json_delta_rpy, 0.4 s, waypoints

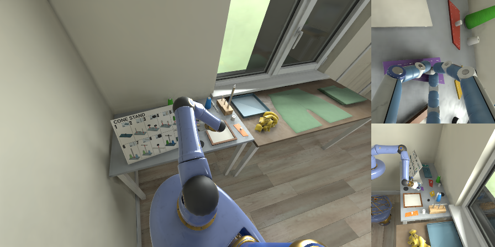R 488 -359 40, 79 10 -61, 40 -83 39, 9, tips 0 -13 146, 7 5 144, -13 9 146. Base. Camera 1 103 823, 52 -40 -76, -62 -79 0

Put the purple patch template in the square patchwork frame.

{"arm": {"position": {"x": 0.0, "y": 0.2, "z": 17.0}, "rotation": {"roll": 0.0, "pitch": 0.0, "yaw": 0.3}, "grip": 0.00, "thumb": {"thumb_x": 0.0, "thumb_y": 5.5, "thumb_z": -2.6}, "index": {"index_x": -0.4, "index_y": 0.4, "index_z": -0.2}, "middle": {"middle_x": 4.6, "middle_y": -5.9, "middle_z": -3.1}}}
